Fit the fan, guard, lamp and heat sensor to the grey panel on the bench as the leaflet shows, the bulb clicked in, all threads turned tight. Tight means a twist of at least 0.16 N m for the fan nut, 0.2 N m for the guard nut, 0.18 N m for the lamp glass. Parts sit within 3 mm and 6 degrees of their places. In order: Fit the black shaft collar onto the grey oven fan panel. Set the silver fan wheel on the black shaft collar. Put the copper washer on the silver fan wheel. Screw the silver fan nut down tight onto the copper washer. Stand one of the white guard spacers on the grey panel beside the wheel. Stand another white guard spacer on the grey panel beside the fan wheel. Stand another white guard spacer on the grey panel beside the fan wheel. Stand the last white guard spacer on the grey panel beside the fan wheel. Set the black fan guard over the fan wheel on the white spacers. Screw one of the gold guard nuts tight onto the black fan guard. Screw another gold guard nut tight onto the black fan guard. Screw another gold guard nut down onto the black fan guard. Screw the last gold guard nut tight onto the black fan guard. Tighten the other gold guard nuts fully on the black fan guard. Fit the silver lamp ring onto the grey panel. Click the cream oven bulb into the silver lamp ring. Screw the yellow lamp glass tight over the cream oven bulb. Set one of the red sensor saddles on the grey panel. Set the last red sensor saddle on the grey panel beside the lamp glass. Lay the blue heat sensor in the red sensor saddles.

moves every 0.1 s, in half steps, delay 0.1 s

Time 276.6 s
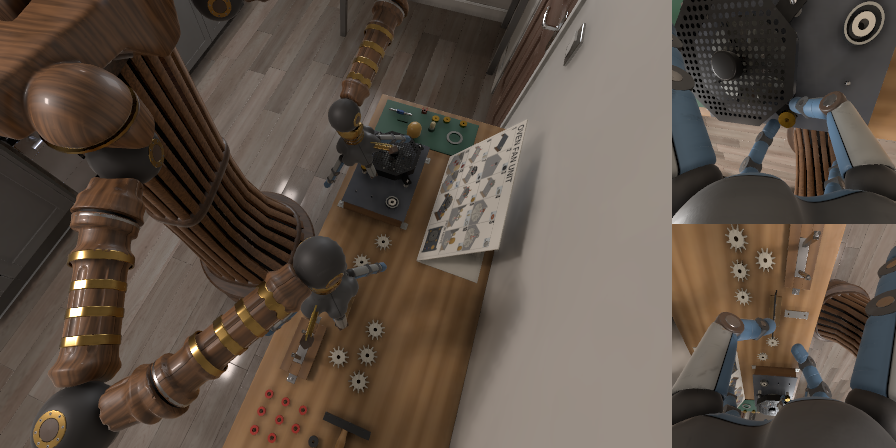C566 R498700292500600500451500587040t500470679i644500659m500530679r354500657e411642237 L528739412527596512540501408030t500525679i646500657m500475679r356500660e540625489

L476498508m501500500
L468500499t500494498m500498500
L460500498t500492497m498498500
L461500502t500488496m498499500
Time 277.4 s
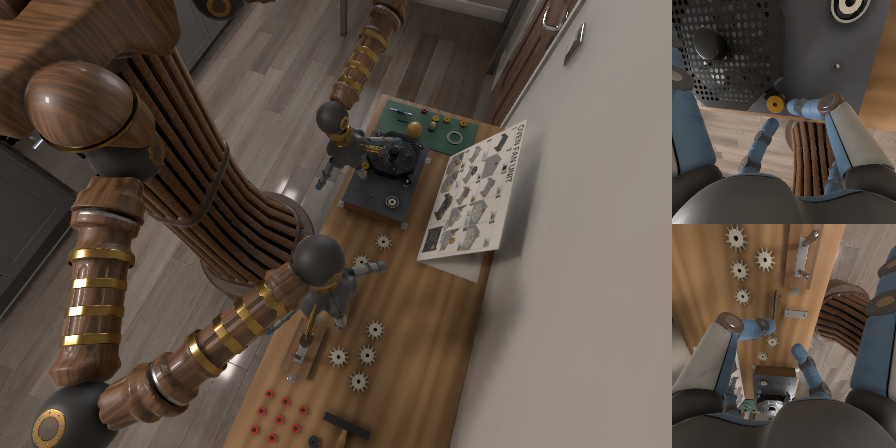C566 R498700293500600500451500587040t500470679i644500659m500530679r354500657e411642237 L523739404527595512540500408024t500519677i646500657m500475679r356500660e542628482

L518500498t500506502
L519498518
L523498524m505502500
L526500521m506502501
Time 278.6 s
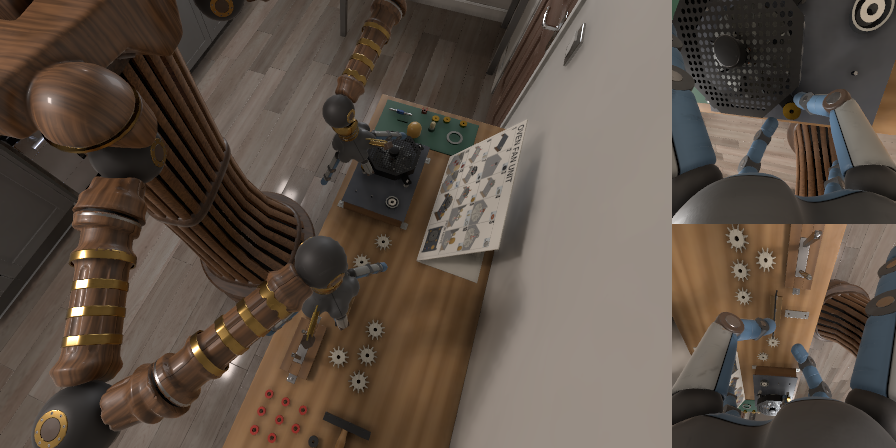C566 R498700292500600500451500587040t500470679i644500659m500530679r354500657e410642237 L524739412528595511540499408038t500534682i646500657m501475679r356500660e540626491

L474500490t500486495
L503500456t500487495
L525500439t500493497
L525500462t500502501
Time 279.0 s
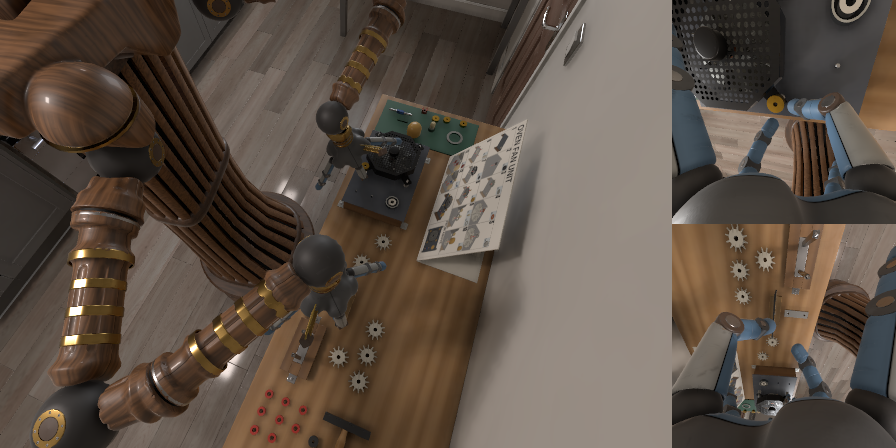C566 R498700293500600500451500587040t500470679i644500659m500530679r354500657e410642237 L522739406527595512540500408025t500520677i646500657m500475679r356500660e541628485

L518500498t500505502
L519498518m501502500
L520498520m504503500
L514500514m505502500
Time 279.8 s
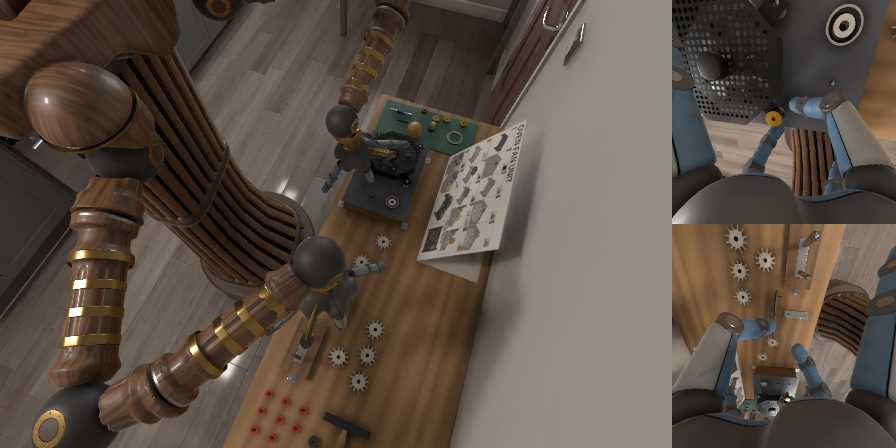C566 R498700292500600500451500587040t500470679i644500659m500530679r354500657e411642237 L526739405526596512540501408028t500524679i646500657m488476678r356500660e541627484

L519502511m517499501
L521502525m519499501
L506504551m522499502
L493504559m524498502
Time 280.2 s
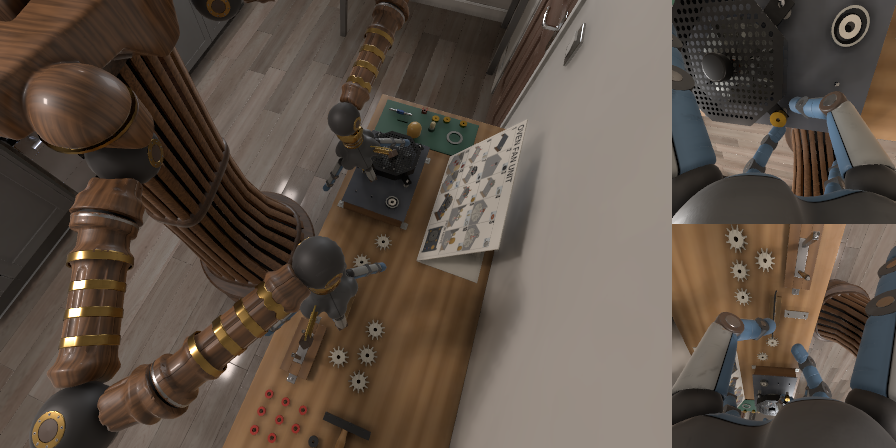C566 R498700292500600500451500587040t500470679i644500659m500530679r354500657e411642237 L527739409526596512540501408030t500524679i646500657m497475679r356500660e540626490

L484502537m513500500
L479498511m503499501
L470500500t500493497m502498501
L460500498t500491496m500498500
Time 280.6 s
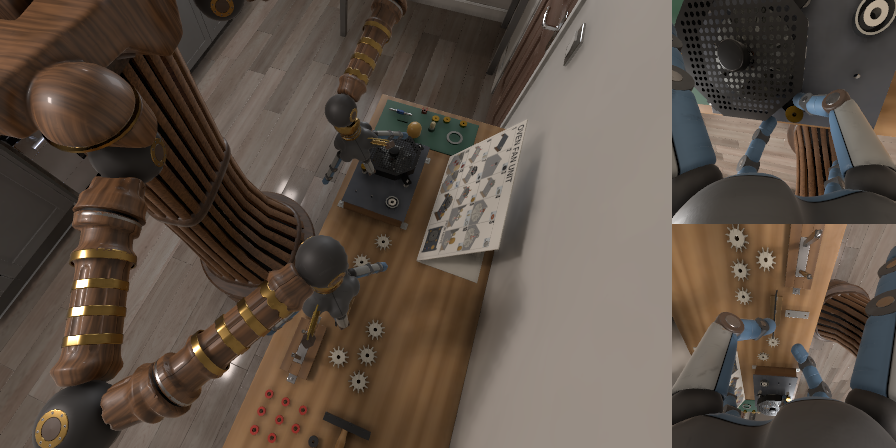C566 R498700292500600500451500587040t500470679i644500659m500530679r354500657e410642237 L525739413528595511540499408038t500533682i646500657m506475679r356500660e540626492

L455500500t500488496m496500500
L468500488t500485494m495500500
L502500456t500485494m495500500
L525500439
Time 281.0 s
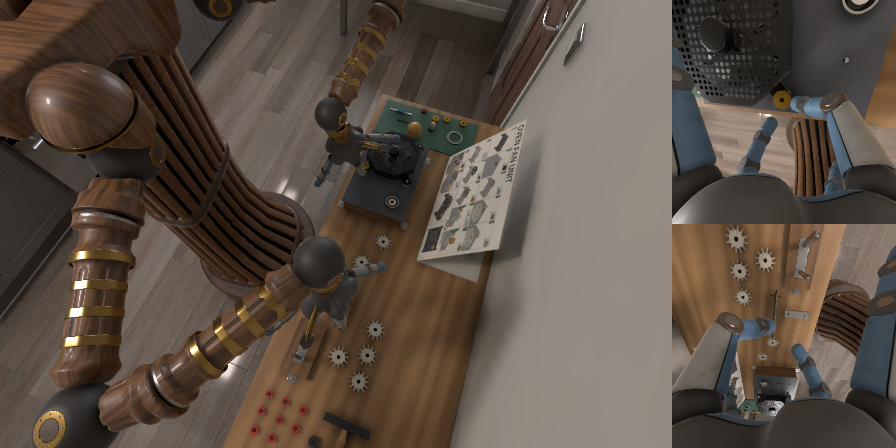C566 R498700292500600500451500587040t500470679i644500659m500530679r354500657e410642237 L520739410528595512540500408028t500523678i646500657m502475679r356500660e541628488

L524500464t500502501
L518498498t500506503
L519498518
L524498522m504502499
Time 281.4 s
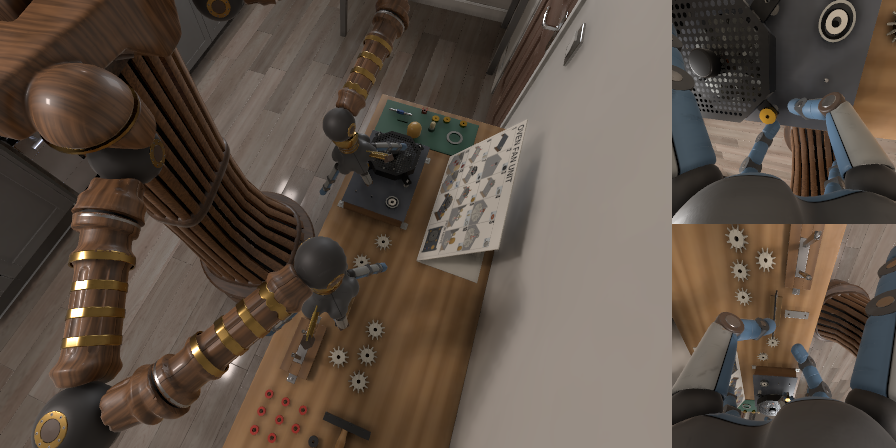C566 R498700292500600500451500587040t500470679i644500659m500530679r354500657e411642237 L525739403527596512540501408030t500523678i646500657m495474679r356500660e542629482

L527500519m505502500
L523502519501498498500m514500501
L505502527503488493500m519500502
L493502530504480489500m523498503
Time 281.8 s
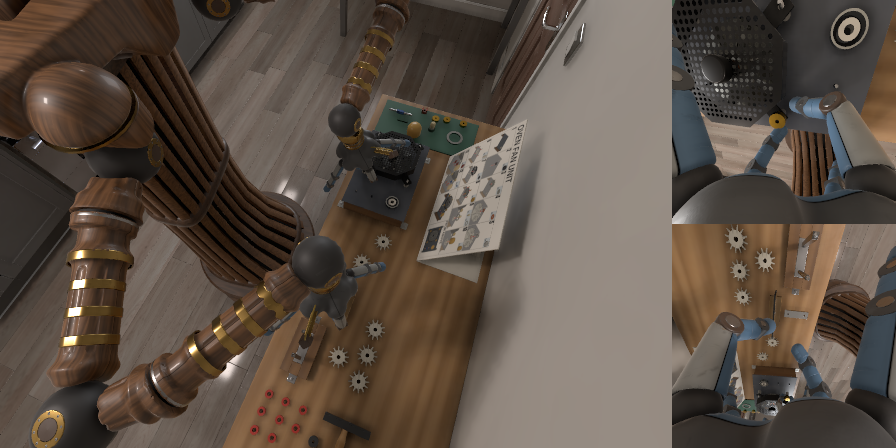C566 R498700292500600500451500587040t500470679i644500659m500530679r354500657e411642237 L527739407527595514544501410025t500524679i646500657m483480675r356500660e541628486

L495502519507478488500m525495504
L498502510507478488500m523493504
L493502502506478489500m512496501
L490500498505480491500m497499500
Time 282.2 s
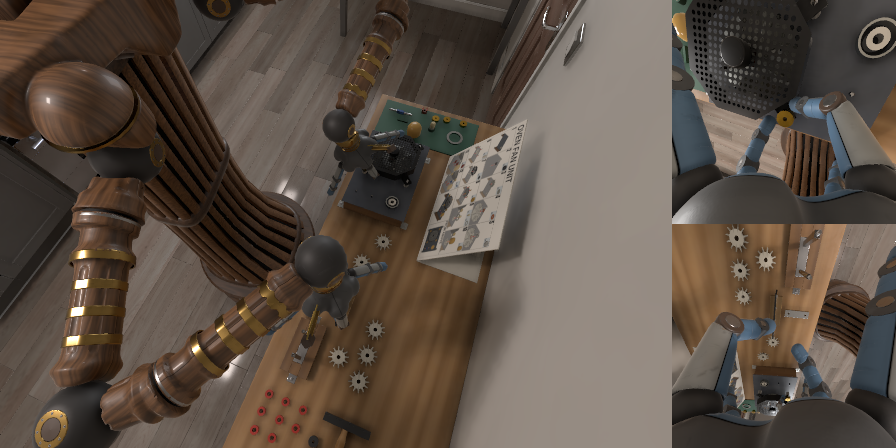C566 R498700293500600500451500587040t500470679i644500659m500530679r354500657e411642237 L527740409531593522557500418030t500524679i646500657m508475679r356500660e542630482

Lm491500500
hold
hold
Lt500495500m498506500r498500498
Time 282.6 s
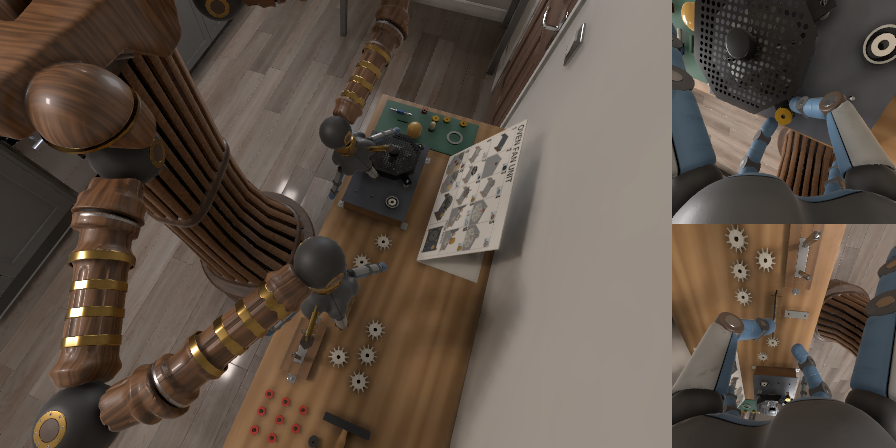C566 R498700292500600500451500587040t500470679i644500659m500530679r354500657e410642237 L526739409532591526562500422031t500525679i646500657m501474679r356500660e543631477

hold
Lt500494500m499506500
Lt500499499m500507499r497500497
Lt500497499m500505498
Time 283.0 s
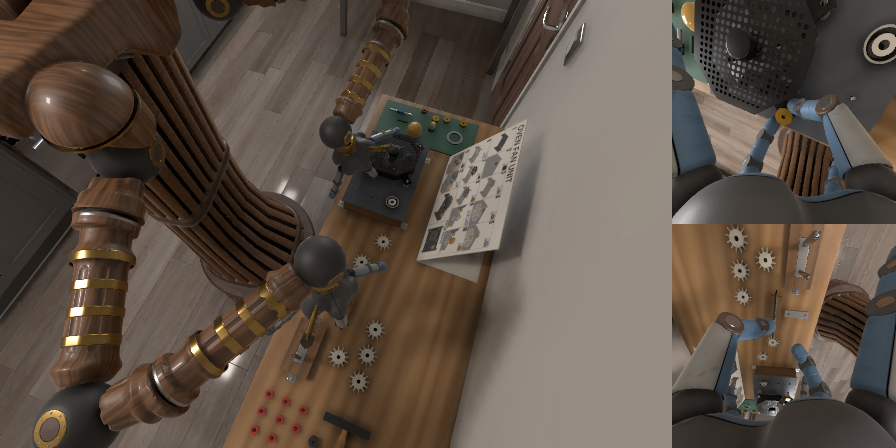C566 R498700292500600500451500587040t500470679i644500659m500530679r354500657e410642237 L526739409532591525562500422021t500520680i646500657m500480680r357500661e543631477

Lt500487493i495500504m500519489r499500499
Lt500478487i493500506m500531479r503500502
Lt500473482i492500506m500536473r506500505
L499498502500504500500t500474483i492500506m500535474r507500506
L497498503500514500500i492500506r505500504
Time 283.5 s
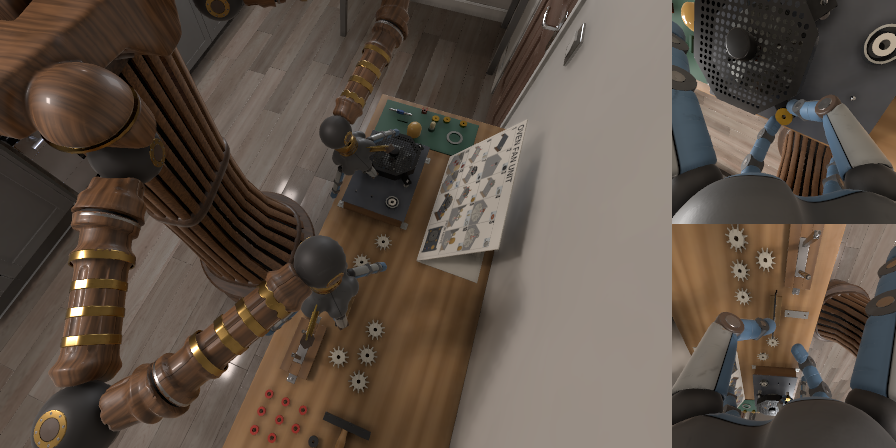C566 R498700292500600500451500587040t500470679i644500659m500530679r354500657e410642237 L526740409532591525562500422017t500519679i640500662m500482679r363500665e543631477

L497498503500524500500t500475484i492500505m500536474r505500503
L497498503500528500500i492500505m501535475r504500503
L497498503498528499500i492500505m502535475r504500502
L497498503498526499500i492500505m504535475r505500503
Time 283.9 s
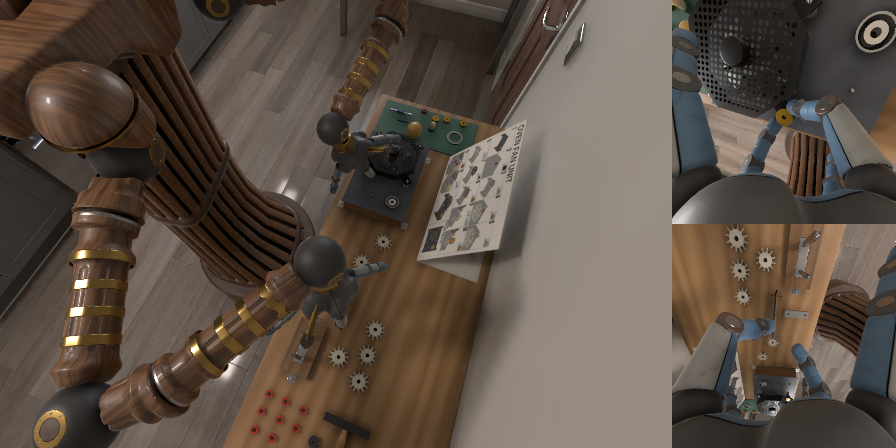C566 R498700293500600500451500587040t500470679i644500659m500530679r354500657e410642237 L526740409535591521550501413017t500519678i630500669m497482678r369500670e542629478

L497498503500528500500i492500505r502500501
L497498503499528502500i491500504m507534476
L497498503497528501500
L497498503498528499500i494500503m508534476e496478511
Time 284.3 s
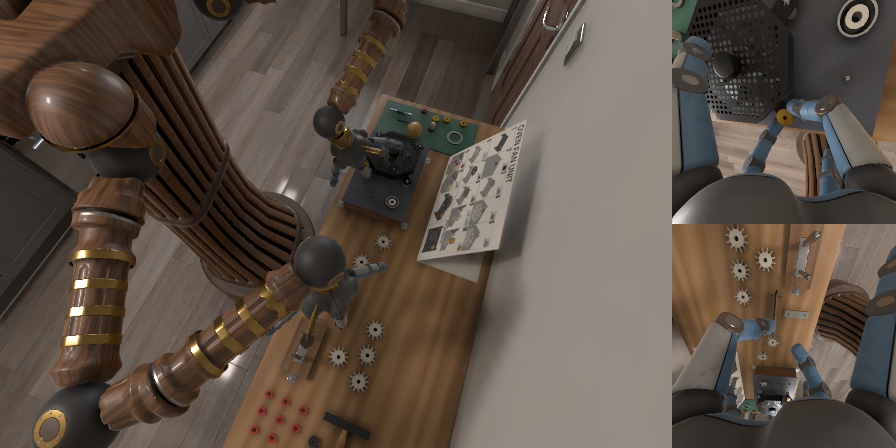C566 R498700292500600500451500587040t500470679i644500659m500530679r354500657e410642237 L526740410539591514532501405017t500519679i621500674m495483678r377500675e542626481

L497498503500528500500
L497498503500528500500
L497498503498524499500
L497498503498514499500t499474483m510534476
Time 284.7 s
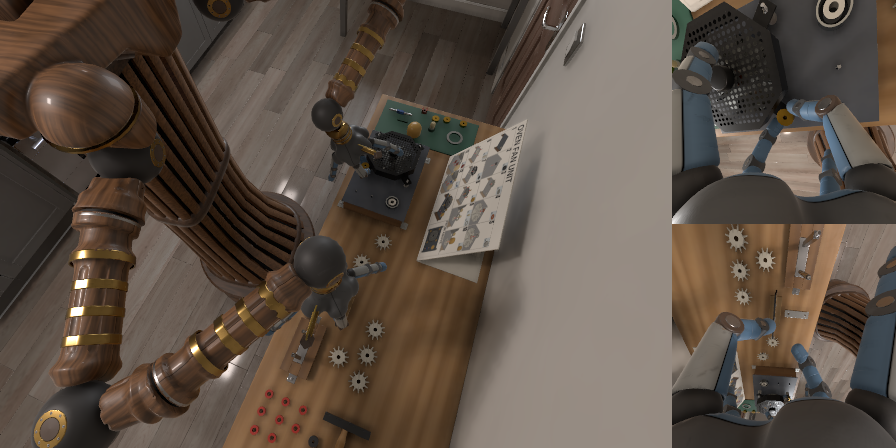C566 R498700292500600500451500587040t500470679i644500659m500530679r354500657e410642237 L526740410541591505512501401017t500519679i616500677m495483678r376500674e541621483

hold
Lt499474483
Lt498474483
L497498501500498500500t499483490m504522487r497500498
L497498501500492500500t500497498m501504498r499500500
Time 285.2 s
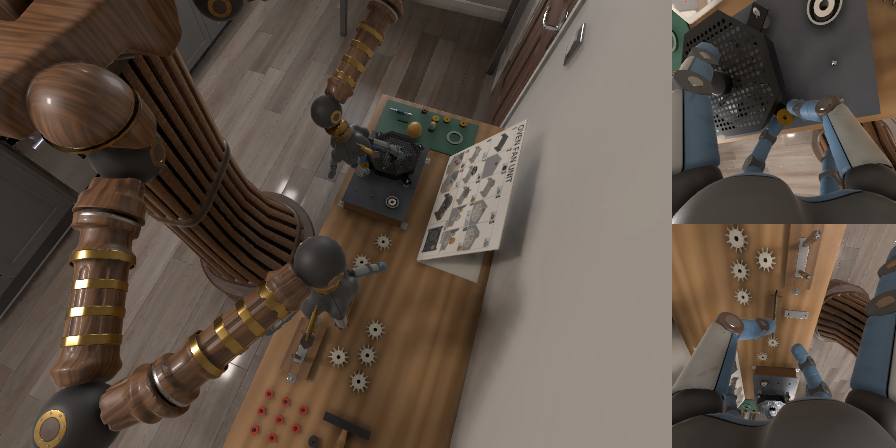C566 R498700292500600500451500587040t500470679i644500659m500530679r354500657e410642237 L526740410541591503506500400017t500519679i615500677m496483678r376500674e541621484

L497498501500482500500t500501500m500499500
L498500499499468502500t500501500m500499500
L498500499500456500500t500501500m500498500
L498500499500452500500t500502499m500498499
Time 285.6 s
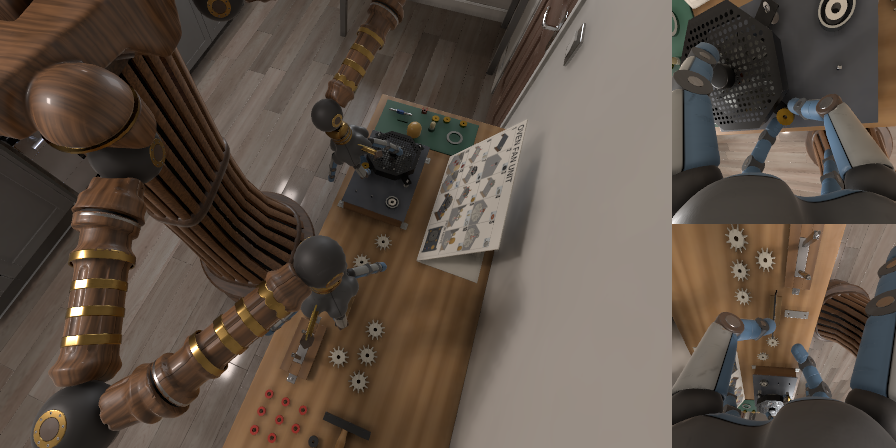C566 R498700292500600500451500587040t500470679i644500659m500530679r354500657e410642237 L526740409539592510525500403022t500522679i615500677m496480679r376500674e542625481

L499500497500452500500t500504499i514500493m502495499r490500494
L499498497500452500500i519500489m503495500r487500491
L498498499501458498500t500495500i528500481m504503501r480500484
L497500501501478498500t500496500m502503501r485500488
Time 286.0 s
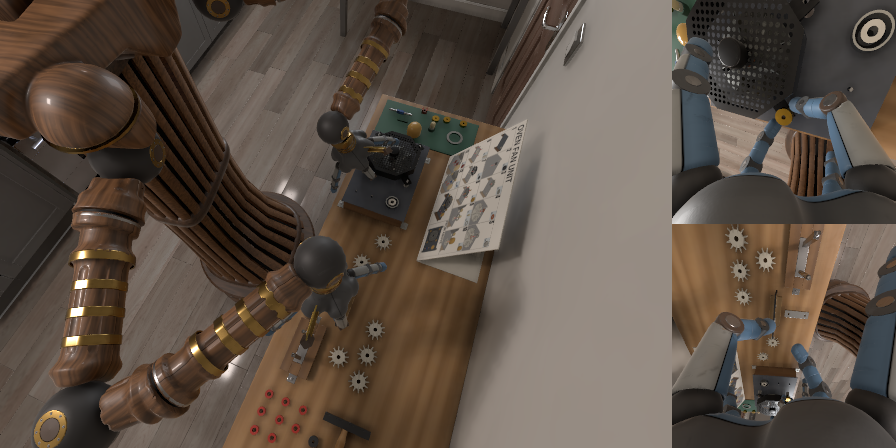C566 R498700292500600500451500587040t500470679i644500659m500530679r354500657e410642237 L526739409533592523558500418030t500525678i629500670m498476678r367500668e543631477

Lt500495500i513500490m501504500
L499498504500500500500t500501500m500503500
Lt500492496i500500501m500512494r501500501
Lt500482490i492500506m500525485r506500505
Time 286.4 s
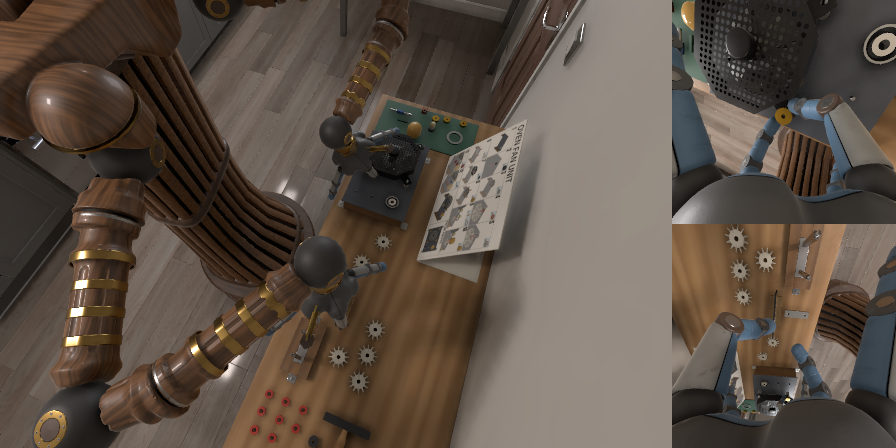C566 R498700292500600500451500587040t500470679i644500659m500530679r354500657e410642237 L526739409532591526563500422024t500522679i646500658m500479679r354500658e543631477

Lt500473483m500535474r507500506
Lt500476485i490500508m500533477r508500506
L497498503500504500500t500482489i494500505m500525484r508500506
L497498503500514500500t500487493i496500503m500519489r508500506
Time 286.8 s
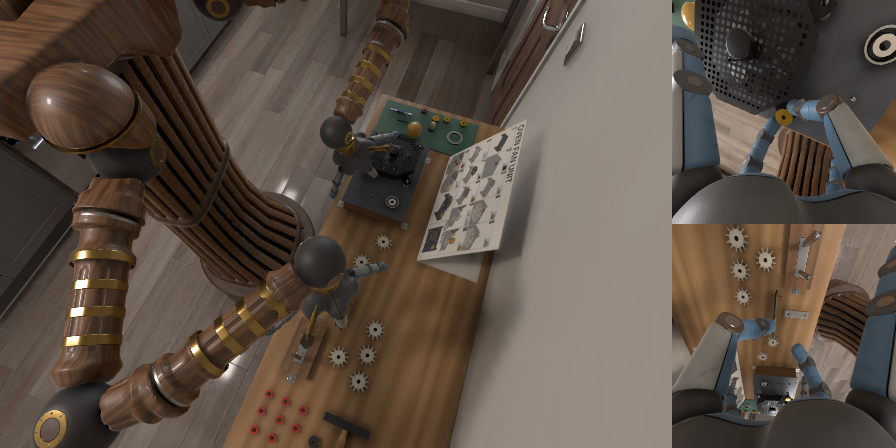C566 R498700292500600500451500587040t500470679i644500659m500530679r354500657e410642237 L526740409532591526562500422019t500519678i634500668m500481678r361500663e543631477

L497498503500524500500t500488494m500517491r508500505
L496498505498528499500t500485492i498500501m500521488r508500505
L498498506498528499500t500482490m501524485r508500505
L499498504500526500500t500479487m502527482r508500505
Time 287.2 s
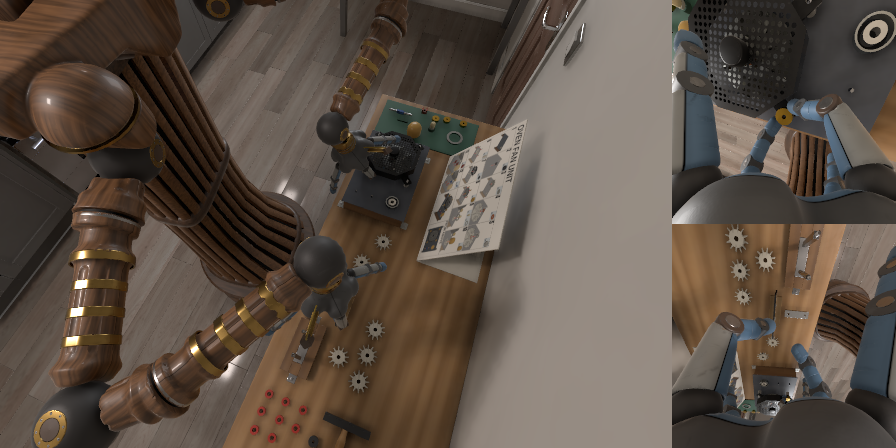C566 R498700292500600500451500587040t500470679i644500659m500530679r354500657e410642237 L526740409536591519547500412019t500520679i629500671m498482678r372500670e542628479

L499498504500526500500t500477486i497500501m504530480r509500505
L497498503500528500500t500477485i496500502r506500503
L497498503500528500500t500477485i495500503m506530480r504500502
L499498504500526500500t500476485i494500503m507530480r503500501
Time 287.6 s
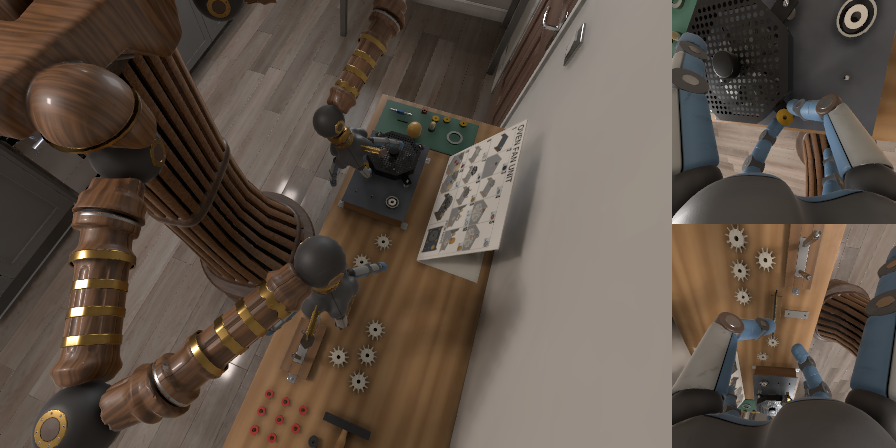C566 R498700292500600500451500587040t500470679i644500659m500530679r354500657e410642237 L526740410539591513531500405017t500520678i626500672m495483677r380500675e542626481

L499498504500526500500t499476484m508531479r503500501
L499500504497528501500t500475484m510531479r503500501
L499500504497524501500t499475484i497500501
L497498503t499475484i496500501m512530480
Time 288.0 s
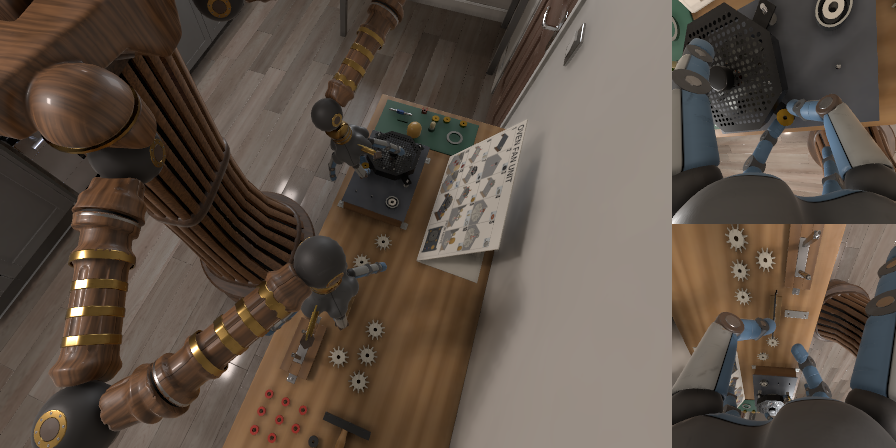C566 R498700292500600500451500587040t500470679i644500659m500530679r354500657e410642237 L526740410540591505511500401016t500519678i620500675m493483676r384500677e541622485

L497498501500504500500
Lt499475484i498500501m514529480
Lt499475483
L497500501498498499500t499484491m504519489
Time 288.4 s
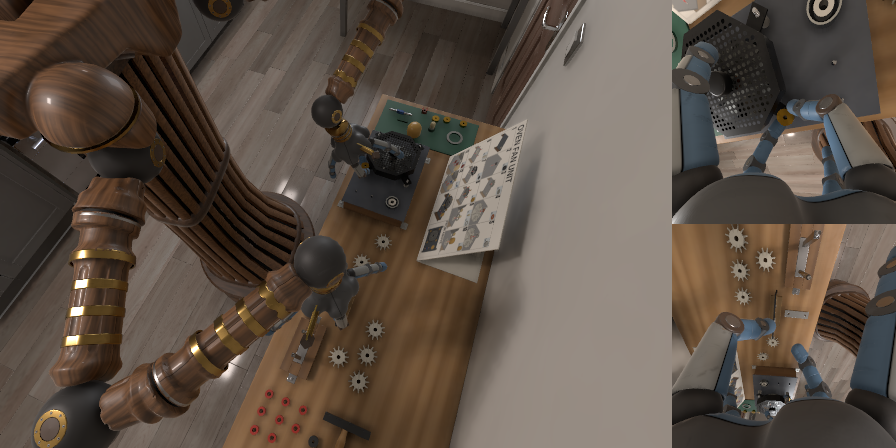C566 R498700292500600500451500587040t500470679i644500659m500530679r354500657e410642237 L526739410540591503506500400016t500519678i616500677m493483676r384500677e541621485

L497500501498492499500t500497499m502504499e501502492
L497498501500486500500t500501500m500499500
L497500501500484500500t500501500
L497500501500488500500t500501499m500498499
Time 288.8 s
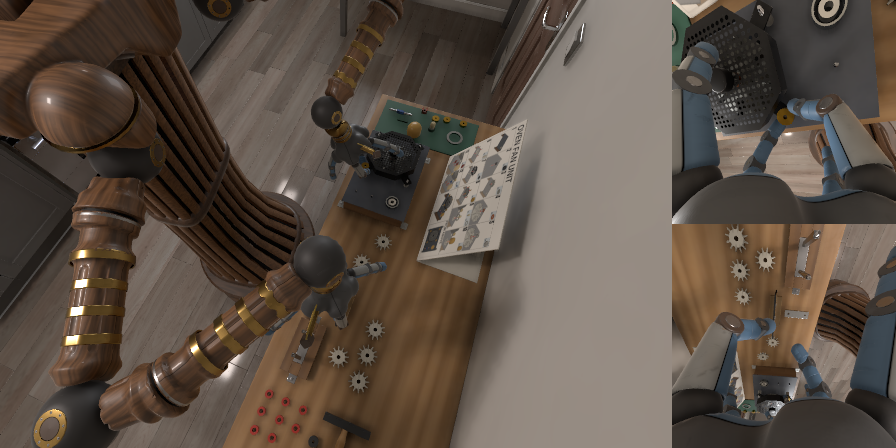C566 R498700292500600500451500587040t500470679i644500659m500530679r354500657e410642237 L526739410540591506513500401020t500521679i616500677m492482677r384500677e541622484

L497500501500494500500t500502499m500498499
Lt500502499
Lm500499500
hold
